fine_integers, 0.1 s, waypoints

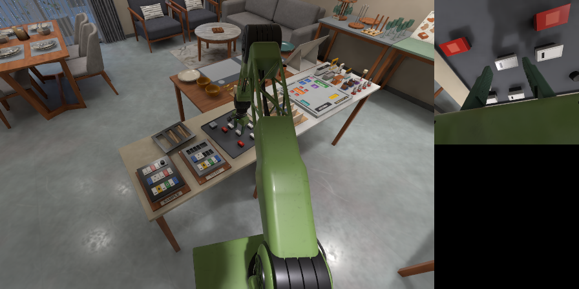R 919 -136 48, 0 0 -100, 89 46 0, 60. Head -11 49. Camera 16 181 987, 65 -12 -75, -18 -98 0
91915,-13607,4785,16311,26805,14,5976,-1835,8533

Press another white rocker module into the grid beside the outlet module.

92011,-13589,2814,16371,26796,-5,3776,-1998,8532
